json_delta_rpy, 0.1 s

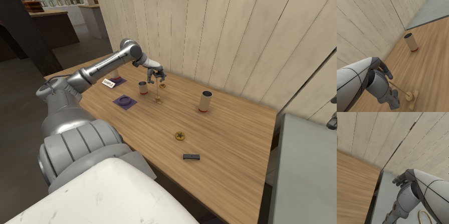R 557 -39 332, 0 0 -100, 100 -8 0, 104, tips 9 -10 133, 25 112 135, 7 113 135, -11 113 131. L 488 602 144, 4 -1 -100, -93 37 -4, 18, tips 16 -26 122, 18 -75 123, 6 -47 80, -11 -44 72. Base. Camera 108 64 543, 47 54 -70, 75 -66 0

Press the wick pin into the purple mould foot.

{"left": {"position": {"x": -0.2, "y": 0.5, "z": -13.4}, "grip": 0.12, "thumb": {"thumb_x": 1.2, "thumb_y": -1.1, "thumb_z": 0.2}, "index": {"index_x": 0.2, "index_y": 1.0, "index_z": 0.0}}}
